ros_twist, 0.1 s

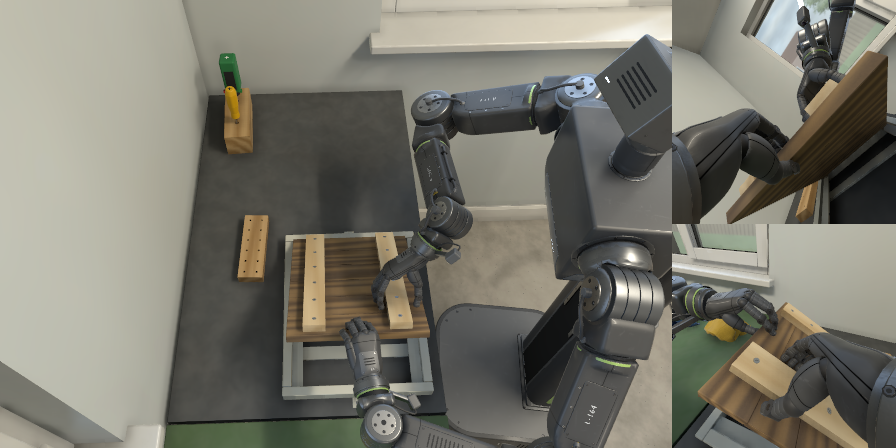R 400 142 966, -8 58 -81, 99 14 0, 59, tips 13 4 104, 18 75 105, 3 76 105, -10 76 102, -23 79 90. L 474 209 971, 31 -72 -62, -8 63 -77, 11, tips 13 -23 105, 18 -47 106, 2 -47 105, -11 -46 103, -24 -43 92. Base. Camera 473 627 1993, 6 -54 -84, -99 -10 0

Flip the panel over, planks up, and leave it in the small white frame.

right_twist: {linear: {x: 0.007, y: -0.070, z: 0.110}, angular: {x: 0.00, y: 0.00, z: 0.00}}
right_gripper: {position: 0.056}
right_thumb: {thumb_x: 0.000, thumb_y: 0.000, thumb_z: 0.000}
right_index: {index_x: 0.000, index_y: 0.000, index_z: 0.000}
right_middle: {middle_x: 0.000, middle_y: 0.000, middle_z: 0.000}
right_ring: {ring_x: 0.000, ring_y: 0.000, ring_z: 0.000}
right_little: {little_x: 0.000, little_y: 0.000, little_z: 0.000}
left_twist: {linear: {x: 0.000, y: 0.000, z: 0.000}, angular: {x: 0.00, y: 0.00, z: 0.00}}
left_gripper: {position: 0.000}
left_thumb: {thumb_x: 0.000, thumb_y: 0.000, thumb_z: 0.000}
left_index: {index_x: 0.000, index_y: 0.000, index_z: 0.000}
left_middle: {middle_x: 0.000, middle_y: 0.000, middle_z: 0.000}
left_ring: {ring_x: 0.000, ring_y: 0.000, ring_z: 0.000}
left_little: {little_x: 0.000, little_y: 0.000, little_z: 0.000}
cmd_vel: {linear: {x: 0.000, y: 0.000}, angular: {z: 0.00}}
